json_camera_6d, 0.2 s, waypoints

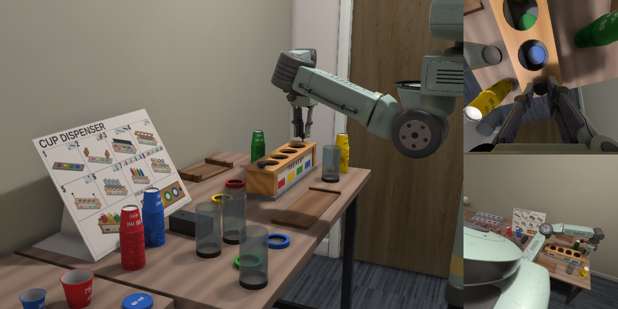R 245 -78 1710, 1 97 23, -73 -15 67, 23. Base. Camera 507, -1 -96 -26
{"arm": {"position": [0.245, -0.078, 1.710], "rotation": [-0.685, 0.172, -0.708, -0.728, -0.152, 0.668], "gripper": 0.023}, "base": [0.000, 0.000, 0.000]}

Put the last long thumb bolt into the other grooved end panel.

{"arm": {"position": [0.245, -0.067, 1.713], "rotation": [-0.685, 0.173, -0.707, -0.728, -0.154, 0.668], "gripper": 0.014}, "base": [0.000, 0.000, 0.000]}
